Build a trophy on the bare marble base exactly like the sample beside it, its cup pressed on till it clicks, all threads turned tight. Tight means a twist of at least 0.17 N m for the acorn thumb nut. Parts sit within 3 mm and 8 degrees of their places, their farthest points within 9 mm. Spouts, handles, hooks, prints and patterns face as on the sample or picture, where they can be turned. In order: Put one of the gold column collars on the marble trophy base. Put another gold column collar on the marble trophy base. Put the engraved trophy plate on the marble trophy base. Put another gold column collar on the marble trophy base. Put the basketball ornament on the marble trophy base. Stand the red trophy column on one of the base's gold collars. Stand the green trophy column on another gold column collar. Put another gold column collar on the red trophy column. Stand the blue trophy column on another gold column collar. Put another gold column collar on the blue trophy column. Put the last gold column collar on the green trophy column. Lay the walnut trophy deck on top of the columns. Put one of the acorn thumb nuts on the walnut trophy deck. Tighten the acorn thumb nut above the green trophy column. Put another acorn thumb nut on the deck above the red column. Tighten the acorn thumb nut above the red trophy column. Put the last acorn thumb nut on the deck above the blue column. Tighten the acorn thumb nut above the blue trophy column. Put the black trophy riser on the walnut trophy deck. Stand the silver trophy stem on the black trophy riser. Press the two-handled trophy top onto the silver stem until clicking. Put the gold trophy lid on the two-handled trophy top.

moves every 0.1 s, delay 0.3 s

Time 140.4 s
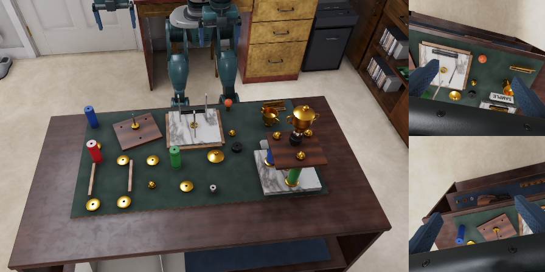C549 R420661520500600500599500511110e370604576 L513661495500600499599500512110e575614536

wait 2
R499500499500502499500
R498501498499505498500
R496502497498509497500e497505506
R495503496498513496500e496505508
R495503496498516494500e496508508
R495504494498518493500e494512509
R494505492498520492500e493516509
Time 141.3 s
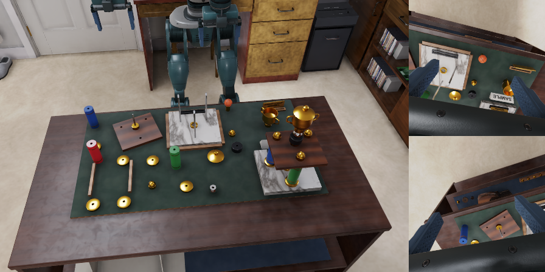C549 R419661519503600498600497501110e369606578 L513661495500600499599500512110e575614536

R495507491498523490500e494516509
R496508490499525488500e494519508
R498509488500526487500e493522508
R501511486501527487500e494524504
R504512485502527486500e495524502
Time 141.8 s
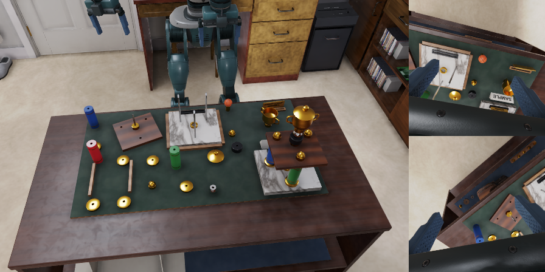C549 R416664515517598491591481464110e366613582 L513661495500600499599500512110e575614536

R508511484503527484500e496527499
R512511482504526484500e497526495
R516512480505524484500e500523490
R519511479506523484500e501523488
R523509479507522484500e502521484 Le499500500
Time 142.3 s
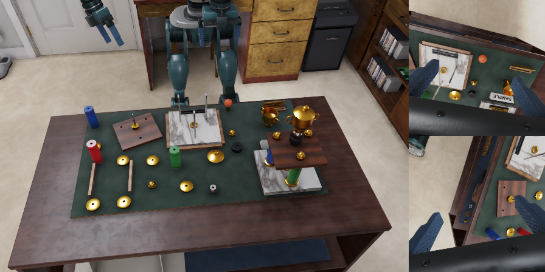C549 R417669508535592483559464428110e363626584 L513661495500600499599500512110e575614536

R525507479508520485500e503517481
R529506477509520485500e505514477
R530506479510518487500e507511475
R530504481509516489500e507505476
R529502483509514491500e508502476
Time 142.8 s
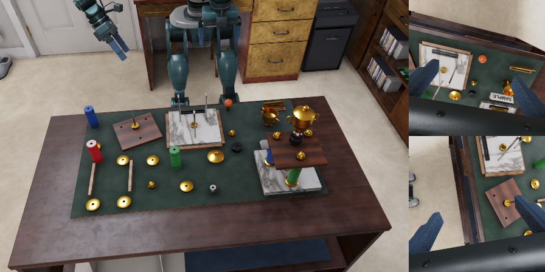C549 R430675496553581475508466406110e364638576 L513661495500600499599500512110e575614536

R526500484508513492500e508500478
R525500485508512493500e508497479
R522500487507510495500e507495482
R519499489506509496500e507494484
R516499490505508497500e507493485
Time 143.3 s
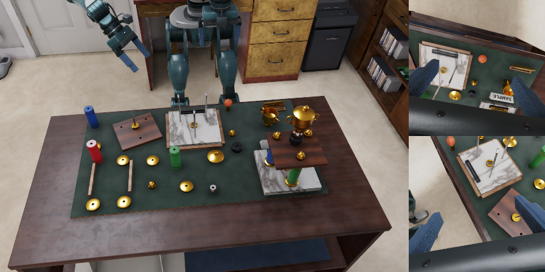C549 R445676487560575473476485404110e369641563 L513661495500600499599500512110e575614536

R513499491505507498500e506492487
R511499493504506498500e505494490
R508499495502505499500e504496493
R505499496501503499500e502496496
R503500498501502500500
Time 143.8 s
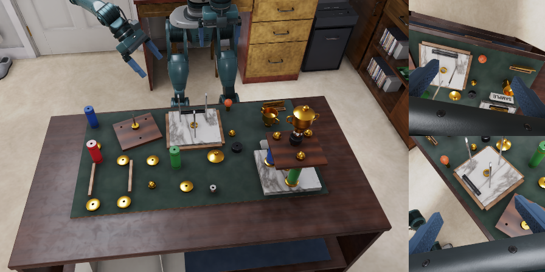C549 R454676482561574472462497407110e373637554 L513661495500600499599500512110e575614536

R501500499501501500500
hold
hold
hold
B501498501
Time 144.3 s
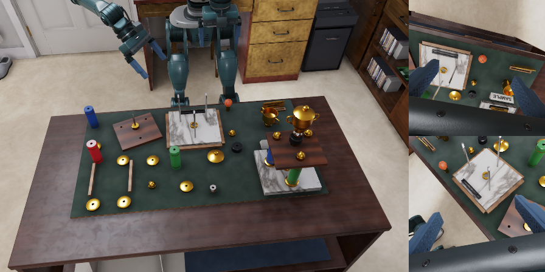C549 R457676480560574471457500410110e375636552 L513661495500600499599500512110e575614536

B503495503
R500500500 B505490505
B507485507
B510481508
B512477510
B514473513
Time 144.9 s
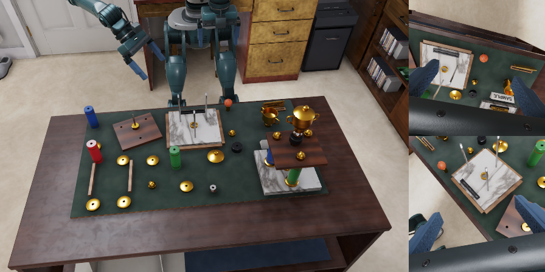C549 R456675478561574472458500409110e373636549 L511661493500600499599500513110e574614535

B515470515
B517468515
B518466516
B519464517
B519463517
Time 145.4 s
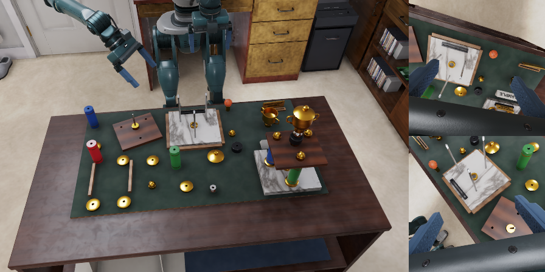C549 R449675467562574475462500407110e364636536 L504661485500600499598500517110e565614530

B519463517
B520463518
B519464518
B518465517
B518466516
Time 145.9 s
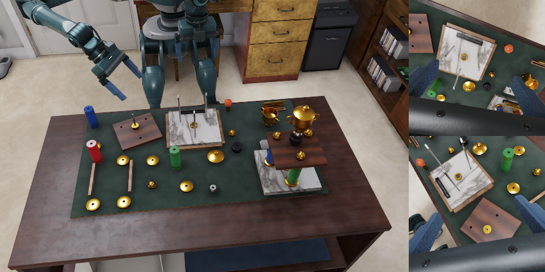C549 R440675452563574479468500405110e351636515 L494661473500600499597500524110e552614522

B517469514
B515472513
B513475512
B510479510
B508483508
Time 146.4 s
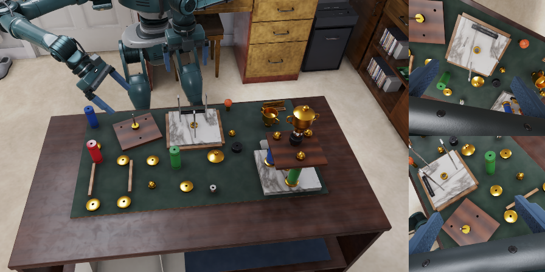C549 R433676437565574483474500403110e340636494 L485661461500600499596500529110e541614513

B507487506
B505491504
hold
hold
hold
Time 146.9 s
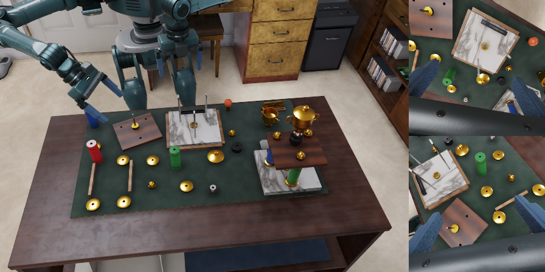C549 R430675429565574485477500403110e335636482 L481661455500600499595500532110e534614508

hold
hold
hold
hold
R502507490500505500460 L498505497501494500460
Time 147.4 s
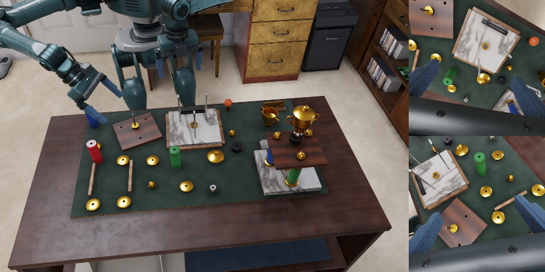C549 R430675428565574485477500403110e334636481 L481661454500600499595500533110e534614508

R503515479500512500460 L495510494503487501460
R505525465500520500460 L491517490505478502460
R507532453499527500460 L488522488506471504460
R508537447499531500467 L486525486506467505468
R507537447499531500500 L486526485506466505500
R506536447499531500500 L485526484505465506500
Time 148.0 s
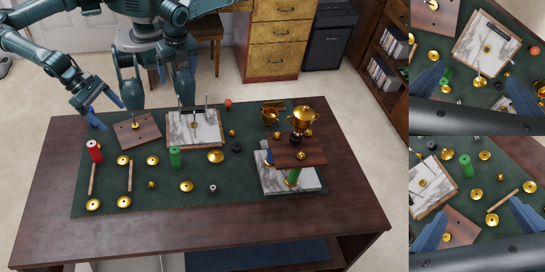C549 R431681420562575475461501408090e337637478 L479665452498600503587500550088e530616505

R506537447499532500500e546517477 L485525483504465507500
R506536449498531500500e552519479 L486525483503466507500
R505533453498529500500 L485525482502465508500
R503526464499523500500 L485525482500465508500
R502516477499515500500 L485525481499465508500
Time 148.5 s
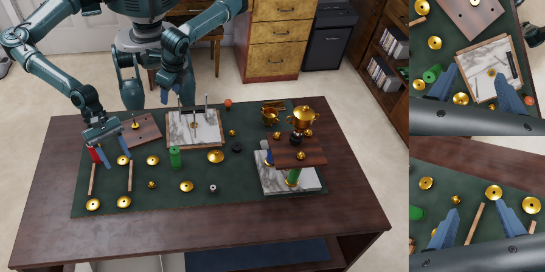C549 R435702391538575445417501444057e357645466 L471679443482598508540500592056e524626501

R500507489499508500500 L486525481499465508500
R500502496 L487525481498466508500
L487525480496466508500
L487525480495465507500
L488524480495465507500e491502497
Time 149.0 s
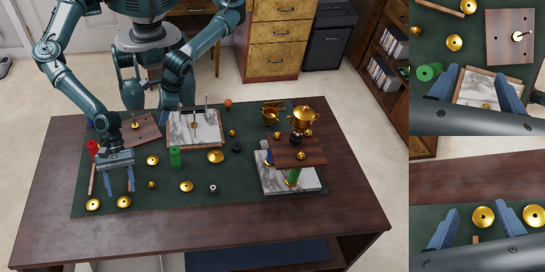C549 R438714375516574435403500476057e378652461 L464693433467594492475500597056e523635500

R499500500 L489524480494465506500e486501496
L490523480493467505500
L491522482494469504500
L494516486495476503500
L496510491496484502500
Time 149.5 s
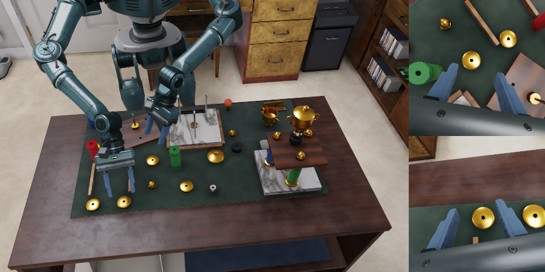C549 R438714375516574435403500476057e378653461 L458705423469589465426500567056e519639499

L499505496498491501500
hold
L500500500
hold
L500501500
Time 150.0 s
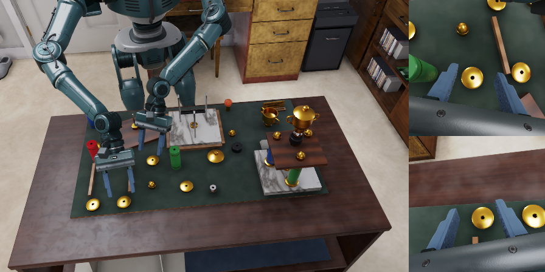C549 R437714375516574435403500476057e378653461 L455714415484583446404500529056e510641497

L501506499
L501513499
L500521499
L500525499
L500522499
L500515500
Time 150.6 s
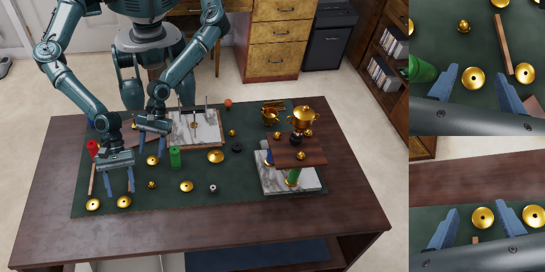C549 R437714375516574435403500476057e378653461 L455718415484583446404500528056e509643497

L500507500
hold
hold
L500500500500500500476
hold
